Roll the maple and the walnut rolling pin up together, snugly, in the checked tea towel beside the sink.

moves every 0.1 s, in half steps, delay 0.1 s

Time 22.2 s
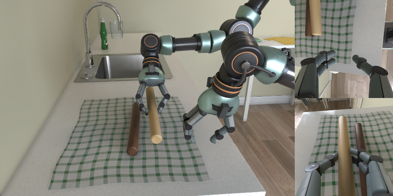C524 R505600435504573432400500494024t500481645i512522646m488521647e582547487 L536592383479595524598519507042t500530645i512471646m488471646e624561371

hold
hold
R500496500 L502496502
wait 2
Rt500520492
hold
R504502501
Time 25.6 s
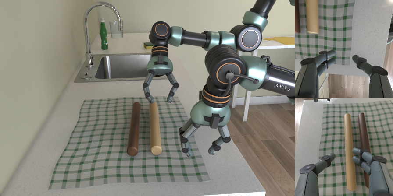C524 R514595452499586448400496496042t500470645i512529647m488529647e594555490 L535601383489598515599511505042t500530645i512471646m488471646e620561379

R549492599538500506500
R547494599538500506500
R543498594534500505500
R540504590532500505500
R536520579524500504500 L502498502
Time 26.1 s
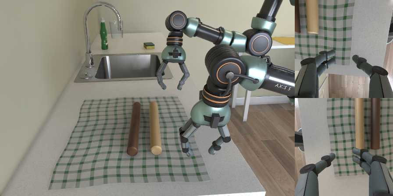C524 R525594478493597476400491495042t500470645i512529647m488529647e606559496 L535601383489598515599511505042t500530645i512471646m488471646e620561379

R530532566516500503500
R522534548510500502500
R514526529
R508514511
hold
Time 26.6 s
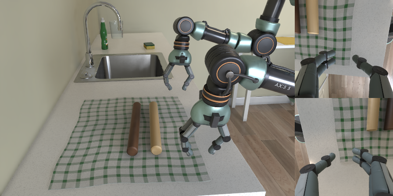C524 R529601489491598484401490495042t500470645i512529647m488529647e612561504 L535601383489598515599511505042t500530645i512471646m488471646e620561379

hold
hold
hold
hold
R500510500505500497500 L500510500495498495500
R496522497511500494500 L500522498489498490500
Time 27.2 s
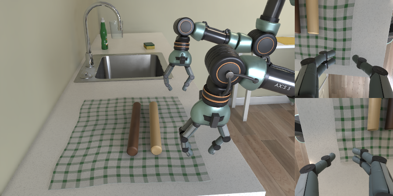C524 R530602489492599485401491495042t500470645i512529647m488529647e612561503 L535602383490599514599510506042t500530645i512471646m488471646e619561380

R495536495520500491500 L498536500482498487500
R493542495522500489500 L500544500480498485500
R497540495518500491500 L500540500484500487500
R500528500509500495500 L502528500491500494500
R504518501504500499500 L504518501
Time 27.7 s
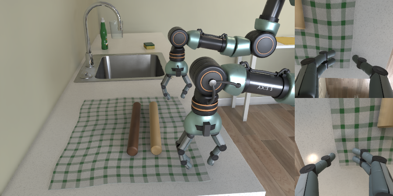C524 R528611488500600499400500494042t500470645i512529647m488529647e608560494 L535612382500600501600500506042t500530645i512471646m488471646e614560387

R504510501 L504510501498500500500
R502504500 L502504498
hold
hold
Rt500505500i500495500m500495500 Lt500495500i500504500m500504500
R502500500
